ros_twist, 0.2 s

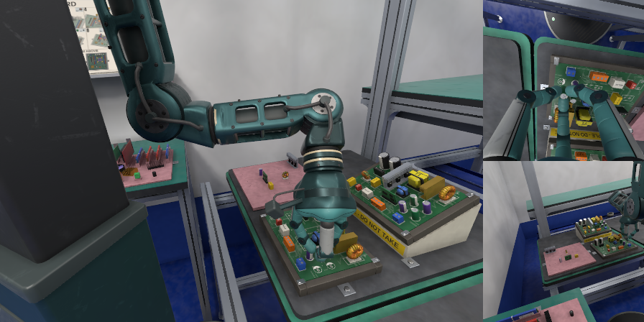R 129 -285 14, 2 -2 -100, 96 29 1, 8, tips 0 -12 152, 11 6 152, -10 6 152. Base. Camera -208 -303 334, 83 40 -40, 41 -91 -6

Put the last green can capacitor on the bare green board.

twist: {linear: {x: -0.022, y: -0.005, z: -0.034}, angular: {x: 0.09, y: 0.03, z: 0.24}}
gripper: {position: 0.000}
thumb: {thumb_x: 0.000, thumb_y: 0.000, thumb_z: 0.000}
index: {index_x: -0.002, index_y: -0.006, index_z: -0.005}
middle: {middle_x: 0.000, middle_y: 0.000, middle_z: 0.000}
cmd_vel: {linear: {x: 0.000, y: 0.000}, angular: {z: 0.00}}
